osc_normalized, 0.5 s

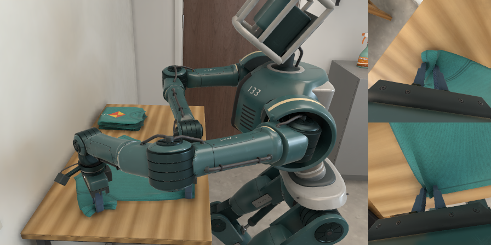R 292 121 774, -1 0 -100, -1 -100 0, 19. L 549 190 774, 1 1 -100, 54 -84 0, 20. Base. Camera 284 824 1373, 3 -89 -46, -100 -4 1

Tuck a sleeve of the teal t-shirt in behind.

[0.001, -0.025, 0.000, 0.000, 0.000, 0.000, 0.80, 0.018, -0.027, 0.000, -0.005, 0.004, 0.001, 0.82, 0.000, 0.000, 0.000]
